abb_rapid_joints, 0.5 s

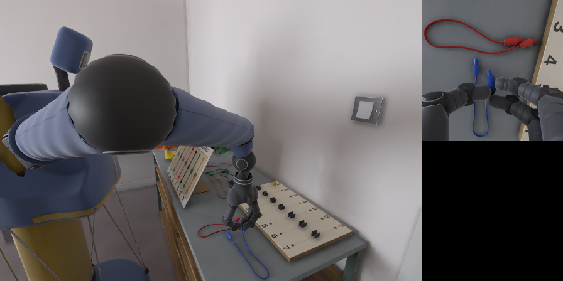R joints 115 47 -122 113 -71 10 134, 705 -308 51, 0 0 -100, 95 31 1, 0, tips 0 -14 159, 15 12 160, -15 5 159. Torso joints 563. Base. Camera 519 -889 566, 13 95 -29, 99 -14 -1
MoveAbsJ [114.9,47.4,-122.2,112.9,-71.1,9.6,134.3], vmax, fine, tool0;
g_MoveTo 0.1;
Set_thumb [0.0,-14.1,158.7];
Set_index [15.2,12.3,160.3];
Set_middle [-15.2,4.7,159.4];
Set_torso [562.6];
Set_base [0.0,0.0,0.0];

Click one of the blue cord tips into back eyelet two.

MoveAbsJ [118.0,47.8,-122.3,115.3,-72.0,10.1,126.9], vmax, fine, tool0;
g_MoveTo 0.0;
Set_thumb [0.0,-12.3,157.6];
Set_index [15.2,9.3,159.3];
Set_middle [-15.2,3.8,159.4];
